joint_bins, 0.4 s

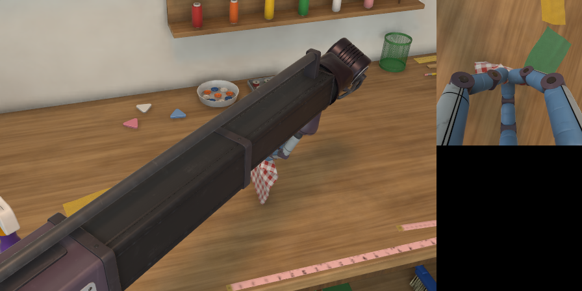R joints 10 231 228 26 -111 -42, 868 -36 923, -28 46 -84, 81 59 5, 0, tips 0 -9 144, 6 3 142, -8 3 142. Torso joints 650. Camera 84 -362 1580, 69 39 -60, 49 -87 0

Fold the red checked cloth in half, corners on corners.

129 138 138 123 130 125 45 128 128 128 128 128 128 128 128 128 128
